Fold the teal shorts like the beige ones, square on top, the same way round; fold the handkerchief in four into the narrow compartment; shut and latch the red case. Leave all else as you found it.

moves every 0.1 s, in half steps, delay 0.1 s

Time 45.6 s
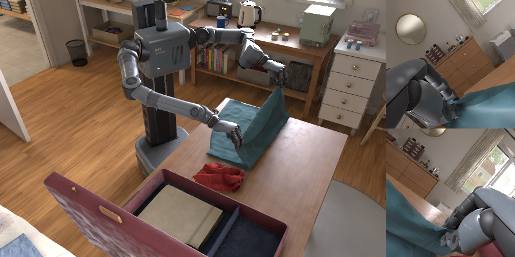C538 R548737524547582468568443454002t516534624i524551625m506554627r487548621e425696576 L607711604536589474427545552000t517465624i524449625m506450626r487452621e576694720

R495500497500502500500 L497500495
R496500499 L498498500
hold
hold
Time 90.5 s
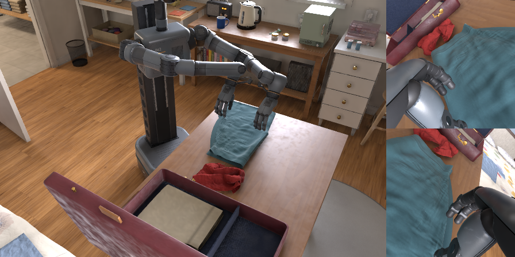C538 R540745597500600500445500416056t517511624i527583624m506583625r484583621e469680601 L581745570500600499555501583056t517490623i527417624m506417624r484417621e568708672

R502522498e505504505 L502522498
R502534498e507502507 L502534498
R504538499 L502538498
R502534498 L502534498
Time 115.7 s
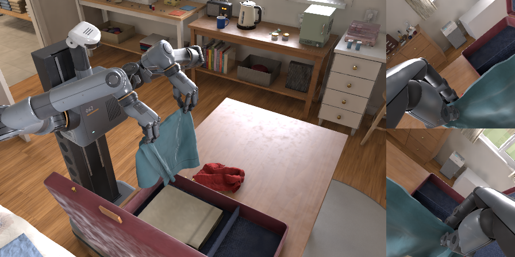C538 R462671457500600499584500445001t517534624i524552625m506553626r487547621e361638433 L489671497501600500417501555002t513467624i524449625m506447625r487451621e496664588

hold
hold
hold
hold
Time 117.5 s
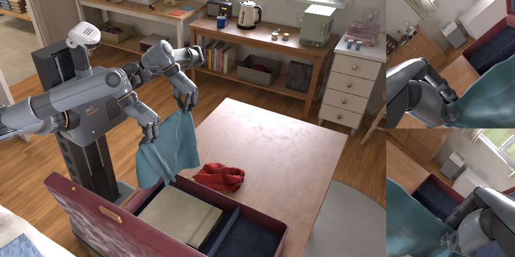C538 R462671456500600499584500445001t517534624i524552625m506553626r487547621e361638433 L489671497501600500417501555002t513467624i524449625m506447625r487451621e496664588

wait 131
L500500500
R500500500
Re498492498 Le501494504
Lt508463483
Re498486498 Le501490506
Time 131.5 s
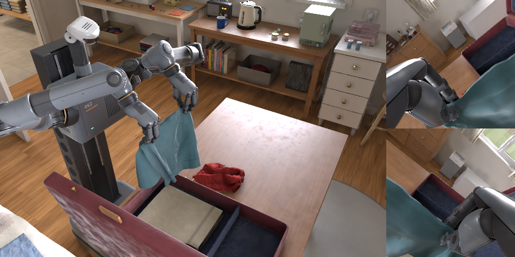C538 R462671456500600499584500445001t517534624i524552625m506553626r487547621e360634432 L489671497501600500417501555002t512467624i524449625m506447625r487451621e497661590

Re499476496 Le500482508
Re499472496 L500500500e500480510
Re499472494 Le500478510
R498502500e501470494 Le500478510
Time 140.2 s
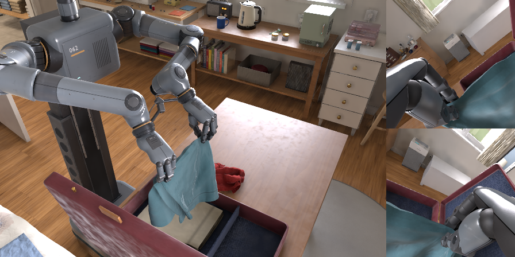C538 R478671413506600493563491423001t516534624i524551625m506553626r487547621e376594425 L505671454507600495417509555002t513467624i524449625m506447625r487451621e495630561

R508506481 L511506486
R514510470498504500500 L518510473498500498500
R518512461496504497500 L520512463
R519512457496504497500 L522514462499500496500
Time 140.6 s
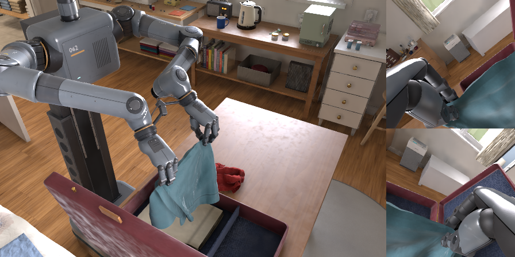C538 R481673408506599492561490421001t515534624i524551625m506553626r487547621e379596425 L508672449508599494417510555002t513467624i524449625m506447625r487451621e493631555

R519512459496504497500 L522512462497500495500
R519512459496504497500 L520512461497500495500
R519512459496504497500 L520512463497500495500e485498464
R520512459496506497500 L522512462
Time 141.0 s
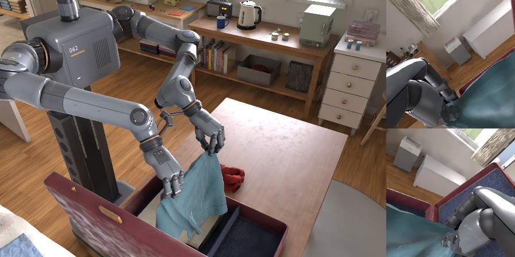C538 R485676399508599490558487420001t515534624i524551625m506553626r487547621e384600425 L512675440511599493417513555002t513467624i524449625m506447625r487451621e490631548

R520512459495506497500 L522512460496500497500
R520514459495504497500 L522514462497500495500
R518512461496504497500 L520512463
R515508468 L516508471499500496500
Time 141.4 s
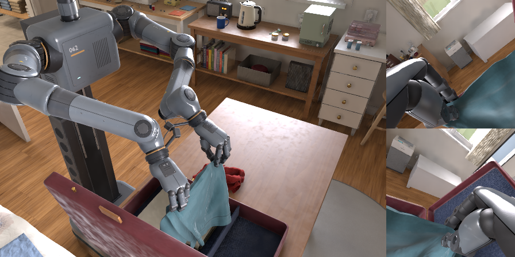C538 R490679390509599487555484418001t515534624i524551625m506553626r487547621e389604426 L516678431513599491418516555002t513467624i524449625m506447625r487451621e485632539

R511506478498502498500 L512504480
R504502489 L506502491498500498500
R500498498498502500500
hold
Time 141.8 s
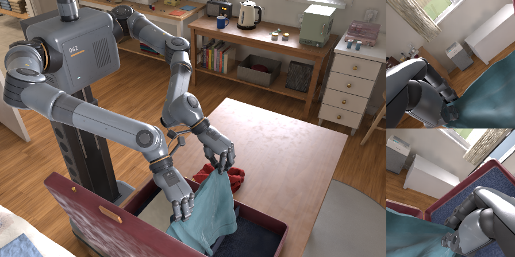C538 R492680385510599486554483417001t515534624i524551625m506553626r487547621e391606427 L518680426515598491418517555002t513467624i524449625m506447625r487451621e482632536

hold
hold
R503506496 L506506499
R506514493 L509516496
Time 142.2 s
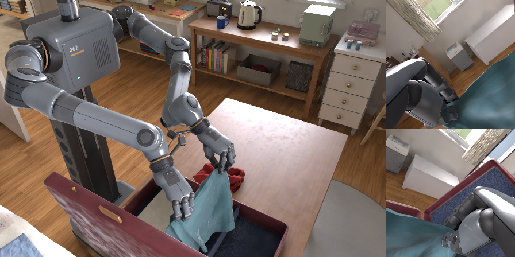C538 R492680386509598485553483417001t515534624i524551625m506553626r487547621e391606427 L518680426515598491418518554002t513467624i524449625m506447625r487451621e482632535

R508524489 L512526492
R510532490 L512532492
R508534491 L509534494
R506532493 L507532497
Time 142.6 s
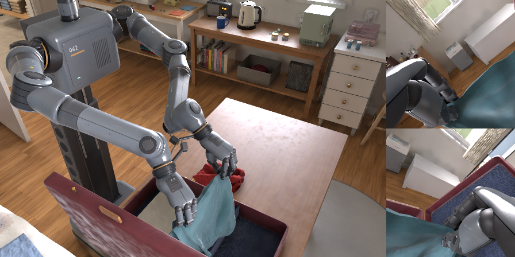C538 R494686384509599486553483417001t515534624i524551625m506553626r487547621e395611428 L520686424515598491418517554002t513467624i524449625m506447625r487451621e478635532

R501530496 L504532501
R498530502 L499532504
R493532503 L497532505
R491530504 L494532507
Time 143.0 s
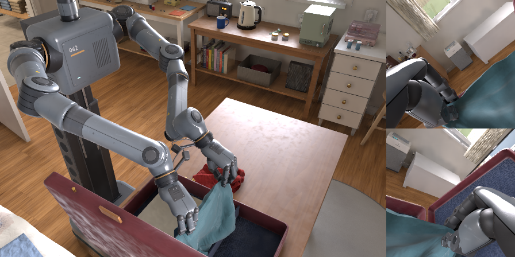C538 R494693383509599485553483417001t515534624i524551625m506553626r487547621e397614429 L521692424515598491418518554002t513467624i524449625m506447625r487451621e476638531

R488530508 L490532510e504510509
R484530509 L487532514
R481530513 L485530515
R477528514 L480528516
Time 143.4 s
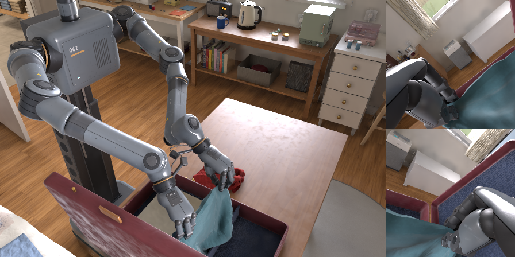C538 R492700385509598485553483417001t515534624i524551625m506553626r487547621e396616428 L518699426515598490418518554002t513467624i524449625m506447625r487451621e476641533

R473528515 L476528520
R472526517 L474528519
R474520515 L478522518
R479514512 L483516515
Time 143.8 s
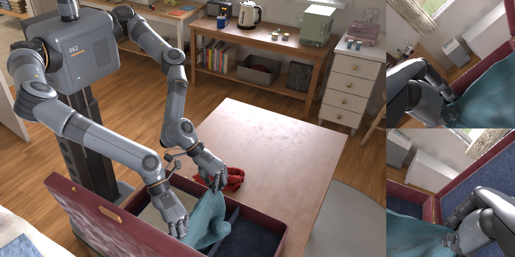C538 R487705388510598485554483417001t515534624i524551625m506553626r487547621e393616427 L514705429515598491418518554002t513467624i524449625m506447625r487451621e478644536

R488508508 L490508508
hold
R498500500
hold
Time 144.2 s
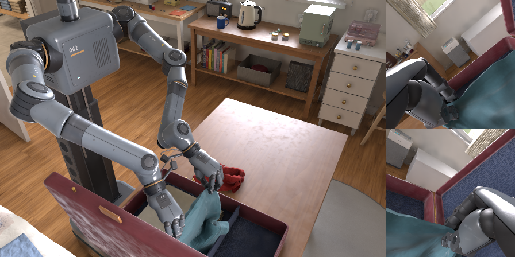C538 R485707390510598486553483417001t515534624i524551625m506553626r487547621e392616426 L511707430515598491418518554002t513467624i524449625m506447625r487451621e478645538

hold
hold
hold
hold
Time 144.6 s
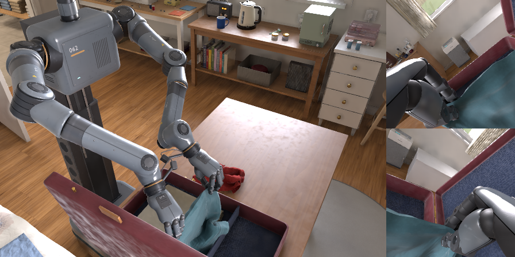C538 R485707389509599486554483417001t515534624i524551625m506553626r487547621e392616426 L511707430515598491418518554002t513467624i524449625m506447625r487451621e478645538

hold
hold
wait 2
R498506500502498502500 L501506504502500502500
R498514500505496503500 L501514504503500507500
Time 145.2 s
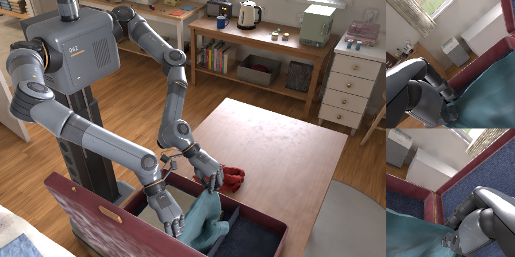C538 R485708390509599486554484418001t515534624i524551625m506553626r487547621e392616426 L511708430514599491418517554002t513467624i524449625m506447625r487451621e478646537

R498524500509494506500 L500524502506500509500
R496526499511492508500 L500526502508500512500
R496522501511492508500 L499522504508500512500
R497516504511492506500 L500518508506500509500
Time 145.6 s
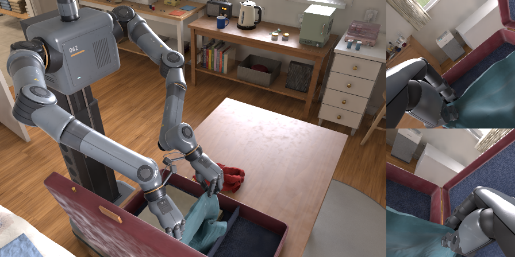C538 R484712390505600493558491419001t515534624i524551625m506553626r487547621e392619427 L511712431507600495417509555002t513467624i524449625m506447625r487451621e476646536

R502510513507492506500 L503512517505500507500
R505508524505494503500 L507510526503500505500
R508506530504494503500 L512506533503500505500e524496523
R512506533504494503500 L513506535503498505500
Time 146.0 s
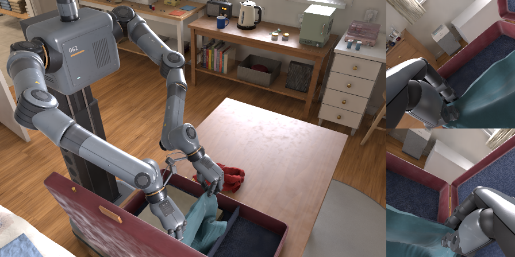C538 R485715394501600498563498422001t515534624i524551625m506553626r487547621e393622427 L511715435502600499417503555002t513467624i524449625m506447625r487451621e478647538

R510506531504494503500 L514506533503498505500
R507506528504494503500 L510508531503500505500
R505506527504496503500 L507506528503502505500
R505506527504496503500 L508504530
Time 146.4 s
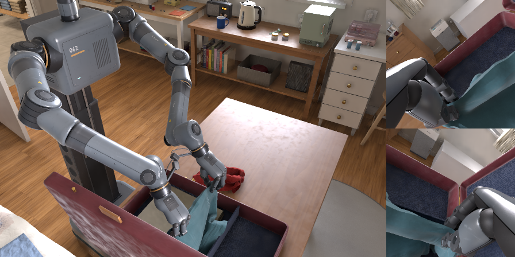C538 R487717400499600500565501424001t515534624i524551625m506553626r487547621e394623428 L513717441499600500416499555002t513467624i524449625m506447625r487451621e481647542

R507504528504496503500 L508504530504500503500
R507504526504496503500 L509506528503500505500
R506502522504496503500 L507504524
R503502515 L507502518502500502500
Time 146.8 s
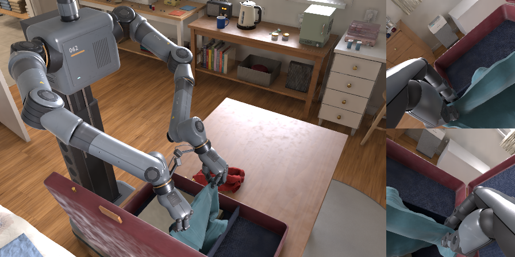C538 R488718406497600503568504426001t515534624i524551625m506553626r487547621e396623429 L515718447497600502417496555002t513467624i524449625m506447625r487451621e484648548

R500500508 L504500511
hold
hold
hold
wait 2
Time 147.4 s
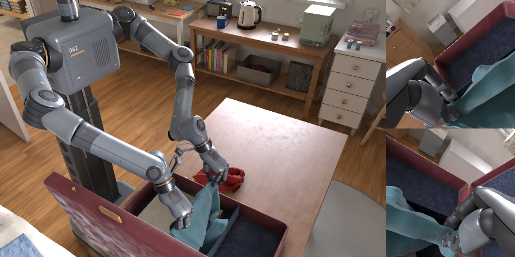C538 R488718407497600504568505427001t515534624i524551625m506553626r487547621e396623429 L515718448496600502417495555002t513467624i524449625m506447625r487451621e485648549

R493500503498498500500 L495500505500500498500
R486502507496498497500 L488502508499500496500
R478506510495498495500e491478494 L479506512495500493500
R471506512493498493500e487478491 L473508515493500493500
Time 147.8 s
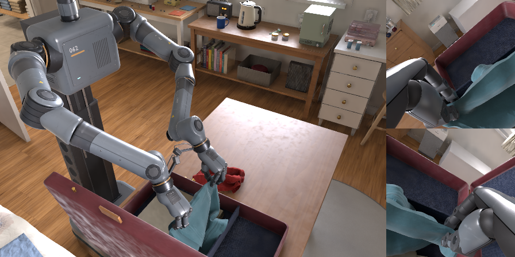C538 R486719408499600501569502427001t515534624i524551625m506553626r487547621e395621428 L512719449499600501417499555002t513467624i524449625m506447625r487451621e485649551

R469508514491498492500 L470510516494500491500e507510524
R471510514491498494500 L472512517496500491500
R471510511493496494500 L473510515496500491500
R471512511493496493500 L473512515494500491500
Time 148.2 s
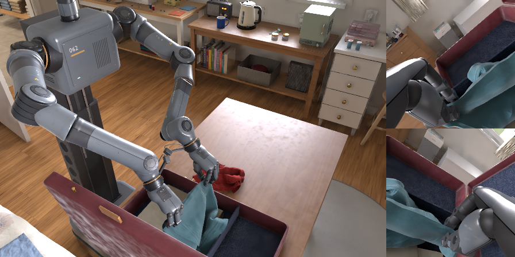C538 R480721411504600496570495429001t515534624i524551625m506553626r487547621e392619426 L507721452505600497417506555002t513467624i524449625m506447625r487451621e486650554

R471512511493498493500 L473514515495500493500
R471514512493498494500 L472514517497500495500
R471514512495498497500 L473514515495500493500
R471514511495498497500 L474516515495500493500
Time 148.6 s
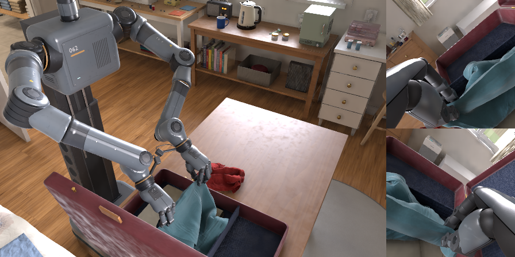C538 R475724413509599492571488431001t515534624i524551625m506553626r487547621e388619425 L501724454510599493417512555002t513467624i524449625m506447625r487451621e486654558

R474514509495500495500 L475516513497500495500
R473516511495498495500 L475518513497498495500e494510507
R472518509495498495500 L473518513497500493500
R472518509495498495500 L475518513497500493500
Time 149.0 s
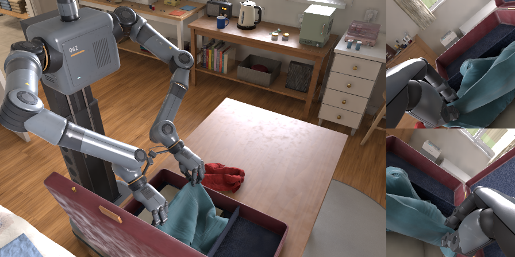C538 R468728416513598488571482432001t515534624i524551625m506553626r487547621e383621423 L495728457515598490418518554002t513467624i524449625m506447625r487451621e484658560

R478514508495500497500 L479516512497500495500
R485510505496500497500 L486510509
L493506507498500498500
R496502499
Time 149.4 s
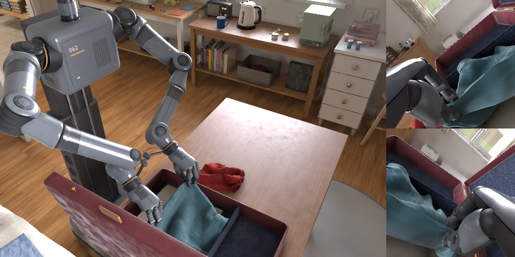C538 R465730418516598486571479433001t515534624i524551625m506553626r487547621e381623422 L492730458518598488418521554002t513467624i524449625m506447625r487451621e483660561

hold
hold
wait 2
R494502501500500502500 L497502505502500502500
R487506504501500504500 L490506508504500503500
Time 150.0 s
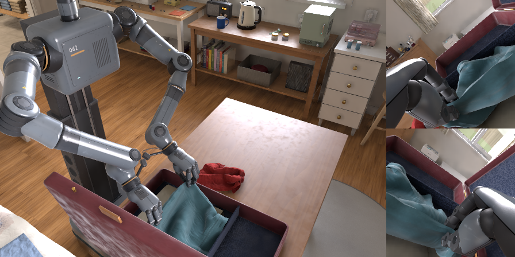C538 R465730418516598486571479433001t515534624i524551625m506553626r487547621e381623422 L491730459517598488418521554002t513467624i524449625m506447625r487451621e483660562

R480510506503500507500 L484508511503500505500
R478510510505500507500 L479510514505500507500
R475510511505500505500 L478510516505500507500
R473512511505500507500 L476512516505500507500e502500502
